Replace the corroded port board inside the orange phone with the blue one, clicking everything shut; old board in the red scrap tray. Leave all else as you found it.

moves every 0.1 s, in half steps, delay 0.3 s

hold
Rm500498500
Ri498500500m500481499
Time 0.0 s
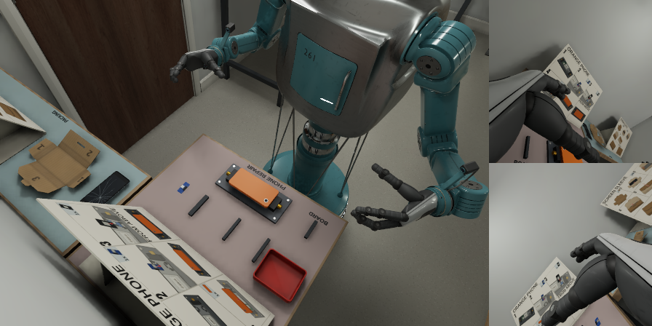C554 R473631417520483404402488482096t515488623i521606624m504606625e523666525 L567636335413491548549496587096t515512623i521394624m504394625e641668397

Ri496500500m500456485
Ri495500500m501445462
Rm502458456
Ri498500500m502482469
hold
Rm500499494
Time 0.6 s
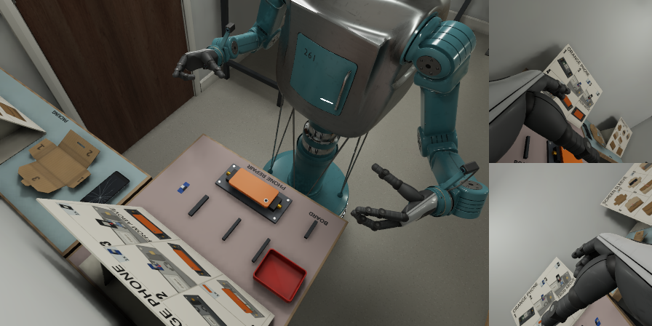C554 R473631417520483404402488482081t515488623i518606624m504562610e523666525 L567636335413491548549496587096t515512623i521394624m504394625e641668397

Rm500500495
L497500500
L490502501499502498500
L477504504497504497500
L461506507496506495500
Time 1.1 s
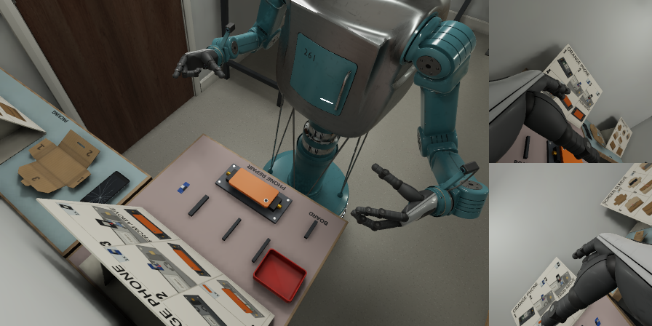C554 R473631417520483404402488482072t515488623i516605624m506544575e523666525 L567636335413491548549496587096t515512623i521394624m504394625e641668397

L445508513493510492500e476508479
L429510519492512491500
L418510524488514489500
L409510529484516488500e464506459
L403508538478516484500e456504456
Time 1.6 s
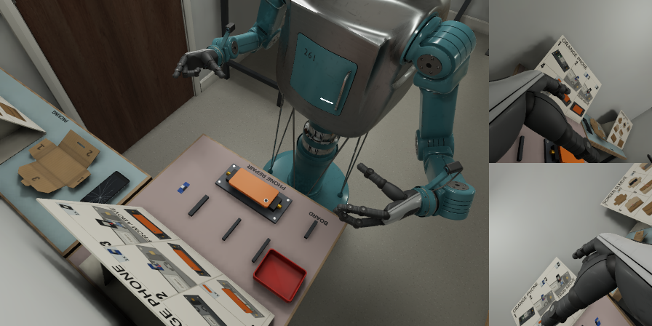C554 R473631417520483404402488482072t515488623i516605624m506544575e523666525 L557638338416496554554497584096t515512623i521394624m504394625e639669394

L396508546474516483500
L395506553470518484500
L397506558464518483500
L401506563460516485500e451488444
L408504568454516487500e453482443
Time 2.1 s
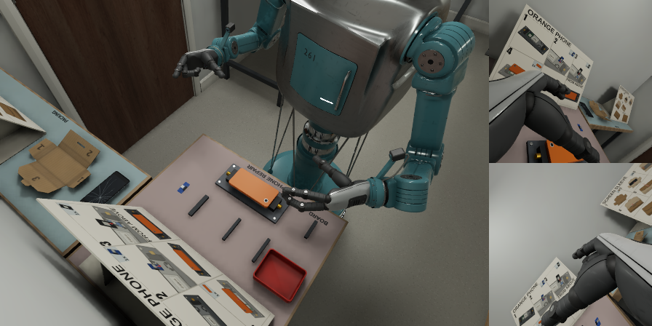C554 R473630417520483404402488482072t515488623i516605624m506544575e523666525 L532641348426517564566504575096t515512623i521394624m504394625e628670383

L416506568450516488500e451478444
L425506566447514488500e450476446
L435508562445512492500e452472449
L444510557445512495500e458468452
L453512552445510498500e460466455
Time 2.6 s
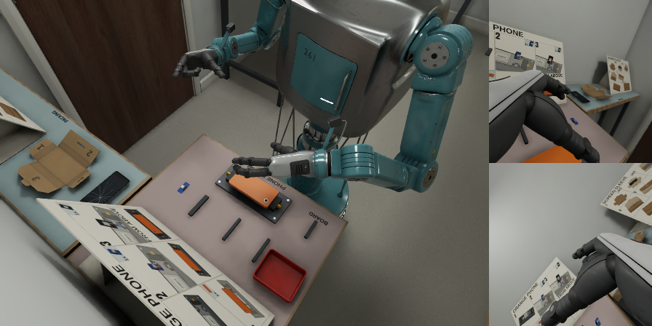C554 R473630417520483404402488482072t515488623i516605624m506544575e523666525 L508644365440552561578521559096t515512623i521394624m504394625e615667368

L463512546446510499500e465466457
L470512539448510501500e469466461
L477510531452508502500e472464466
L483510526456508504500e478466469
L487510522461508505500e481470472
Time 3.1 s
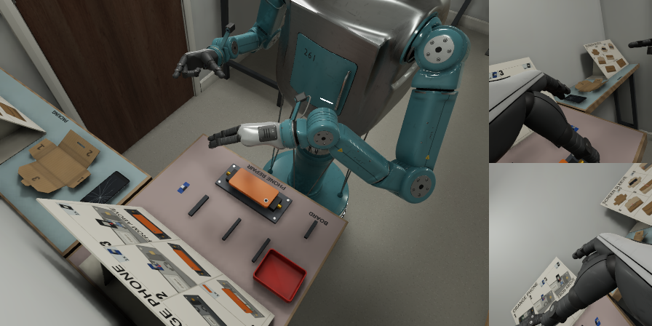C554 R473631417520483404402488482072t515488623i516605624m506544575e523667525 L496648377447576536583541537096t515512623i521394624m504394625e603659356

L490510516466508503500e485474476
L493508514471506504500e489476481
L496506511477506504500e491480484
L498504507484504503500e494486490
L500502503490502501500
